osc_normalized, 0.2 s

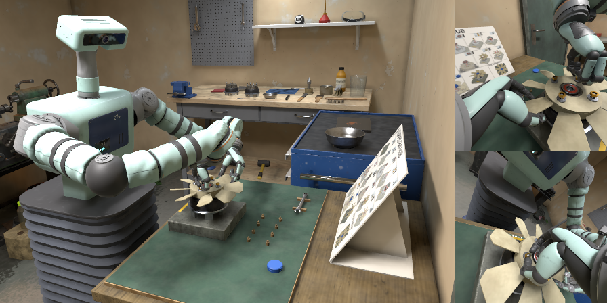R 431 -33 136, 0 0 -100, -78 62 0, 6, tips 14 27 91, 15 52 92, 6 37 62. L 463 75 120, -26 -59 -76, -92 40 0, 20, tips 13 -16 105, 13 -62 106, 5 -36 61. Base. Camera 885 -912 583, -37 87 -32, 93 37 -4

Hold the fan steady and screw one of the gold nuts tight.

[-0.001, -0.004, -0.001, 0.000, 0.000, 0.000, 0.86, 0.000, 0.000, 0.000, 0.000, 0.000, 0.000, 0.000, 0.000, 0.000, -0.002, -0.002, 0.001, 0.000, 0.000, 0.000, 0.53, 0.000, 0.000, 0.000, 0.000, 0.000, 0.000, 0.000, 0.000, 0.000, 0.000, 0.000, 0.000]
